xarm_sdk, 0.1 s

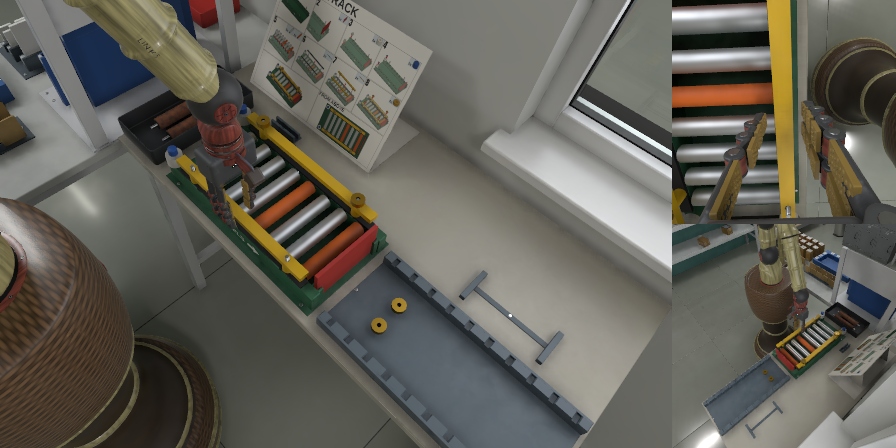R 423 -186 906, 0 -1 -100, -98 18 0, 42. Camera 58 -618 1694, 48 27 -84, 57 -82 6
arm.set_servo_cartesian([423.2, -185.6, 905.8, 179.9, -0.8, -100.2])
arm.set_gripper_position(272)

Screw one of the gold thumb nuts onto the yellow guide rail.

arm.set_servo_cartesian([426.3, -206.0, 936.6, 179.9, -0.8, -105.7])
